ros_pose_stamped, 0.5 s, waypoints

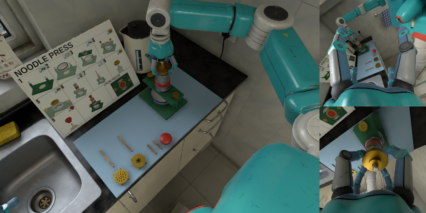R 513 -370 210, 0 -1 -100, -98 -18 1, 52, tips 0 -29 123, 37 0 123, 0 36 123, -28 0 122. L 365 188 341, -22 -97 -14, -93 16 34, 126, tips 0 73 123, 73 0 123, 0 -73 123, -73 0 123. Base. Camera 158 40 771, 37 -41 -83, -76 -65 -1
right_pose: {position: {x: 0.5130, y: -0.3696, z: 0.2103}, orientation: {x: 0.769, y: -0.639, z: 0.003, w: 0.006}}
right_gripper: {position: 0.0516}
right_thumb: {thumb_x: 0.0000, thumb_y: -0.0292, thumb_z: 0.1227}
right_index: {index_x: 0.0374, index_y: 0.0000, index_z: 0.1227}
right_middle: {middle_x: 0.0000, middle_y: 0.0358, middle_z: 0.1228}
right_ring: {ring_x: -0.0282, ring_y: 0.0000, ring_z: 0.1223}
left_pose: {position: {x: 0.3646, y: 0.1875, z: 0.3414}, orientation: {x: 0.565, y: -0.499, z: 0.315, w: 0.576}}
left_gripper: {position: 0.1261}
left_thumb: {thumb_x: 0.0000, thumb_y: 0.0727, thumb_z: 0.1231}
left_index: {index_x: 0.0728, index_y: 0.0000, index_z: 0.1231}
left_middle: {middle_x: 0.0000, middle_y: -0.0728, middle_z: 0.1231}
left_ring: {ring_x: -0.0728, ring_y: 0.0000, ring_z: 0.1231}
base: {forward: 0.0000, left: 0.0000, turn_left: 0.000}

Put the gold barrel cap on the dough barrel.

right_pose: {position: {x: 0.5128, y: -0.3691, z: 0.1989}, orientation: {x: 0.769, y: -0.639, z: 0.003, w: 0.006}}
right_gripper: {position: 0.0367}
right_thumb: {thumb_x: 0.0000, thumb_y: -0.0123, thumb_z: 0.1160}
right_index: {index_x: 0.0105, index_y: 0.0020, index_z: 0.1128}
right_middle: {middle_x: 0.0040, middle_y: 0.0088, middle_z: 0.1128}
right_ring: {ring_x: -0.0072, ring_y: 0.0020, ring_z: 0.1143}
left_pose: {position: {x: 0.3646, y: 0.1876, z: 0.3414}, orientation: {x: 0.565, y: -0.499, z: 0.316, w: 0.576}}
